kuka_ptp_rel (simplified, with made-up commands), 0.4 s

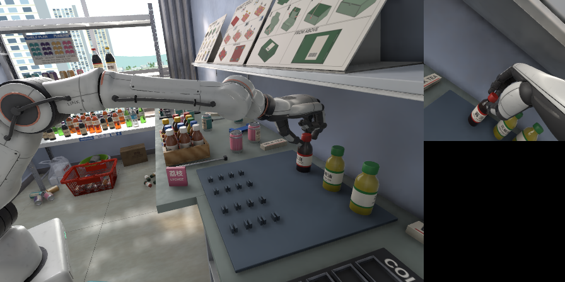R joints 30 36 64 32 19 -45, 860 -384 965, 47 -16 -87, 82 -28 50, 21, tips 21 44 176, 34 87 178, 9 87 178, -14 57 89, -30 56 80. Torso joints 305. Base. Camera 291 -667 1219, 55 74 -39, 78 -63 -8

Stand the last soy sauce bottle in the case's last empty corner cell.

PTP_REL {A1 0.52, A2 -1.79, A3 1.01, A4 -0.46, A5 1.06, A6 -0.15}
GRIP(5.5)
SET_thumb({thumb_x 0.9, thumb_y 0.9, thumb_z -0.1})
SET_index({index_x 0.0, index_y -1.2, index_z -0.2})
SET_middle({middle_x -0.6, middle_y -2.3, middle_z -0.5})
SET_ring({ring_x 0.3, ring_y 1.4, ring_z -5.4})
SET_little({little_x -0.5, little_y 1.1, little_z -4.1})
